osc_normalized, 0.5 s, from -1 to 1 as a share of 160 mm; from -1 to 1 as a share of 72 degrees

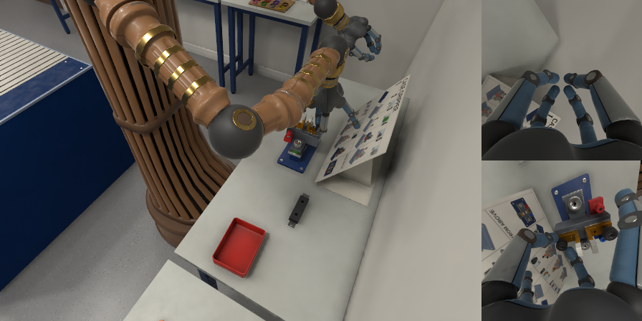R 593 38 160, 8 3 -100, -36 93 0, 26, tips 0 -23 178, 124 0 172, 1 23 178, -126 0 173. L 674 460 238, 75 27 -60, -11 95 29, 19, tips 0 19 179, 20 0 179, 0 -19 179, -19 0 179. Base. Camera 654 -721 845, -27 57 -78, 90 43 0

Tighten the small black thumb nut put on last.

[-0.001, -0.002, -0.001, 0.029, -0.046, 0.257, 0.72, 0.000, 0.000, 0.000, 0.080, 0.000, -0.060, -0.006, 0.002, 0.006, -0.065, 0.000, -0.054, -0.001, -0.001, 0.001, 0.000, 0.000, 0.000, 0.80, 0.000, 0.000, 0.000, 0.000, 0.000, 0.000, 0.000, 0.000, 0.000, 0.000, 0.000, 0.000, 0.000, 0.000, 0.000]
